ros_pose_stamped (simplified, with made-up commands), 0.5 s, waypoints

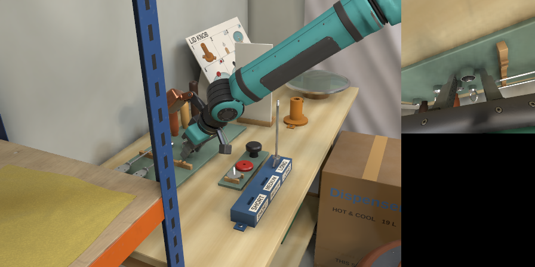R 700 266 28, 59 3 -81, -4 100 0, 41. Camera -19 897 545, 66 -61 -44, -70 -71 -6
pose: {position: {x: 0.6996, y: 0.2661, z: 0.0279}, orientation: {x: -0.019, y: 0.950, z: 0.007, w: 0.310}}
gripper: {position: 0.0414}

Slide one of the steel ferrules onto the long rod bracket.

pose: {position: {x: 0.6967, y: 0.2661, z: 0.0439}, orientation: {x: -0.019, y: 0.950, z: 0.008, w: 0.311}}
gripper: {position: 0.0014}
